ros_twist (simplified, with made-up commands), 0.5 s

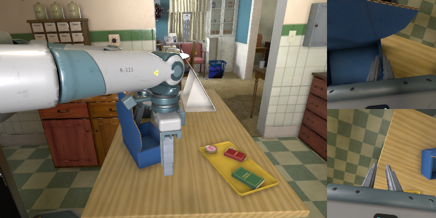R 653 -388 173, 0 0 -100, -1 100 0, 29. L 573 60 66, -33 -6 -94, -31 95 5, 9. Base. Camera 585 -827 523, 13 91 -39, 99 -16 -3

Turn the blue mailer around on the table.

right_twist: {linear: {x: 0.000, y: 0.000, z: 0.000}, angular: {x: 0.00, y: 0.00, z: 0.00}}
right_gripper: {position: 0.029}
left_twist: {linear: {x: -0.021, y: -0.036, z: 0.000}, angular: {x: -0.01, y: 0.00, z: 1.21}}
left_gripper: {position: 0.007}
cmd_vel: {linear: {x: 0.000, y: 0.000}, angular: {z: 0.000}}
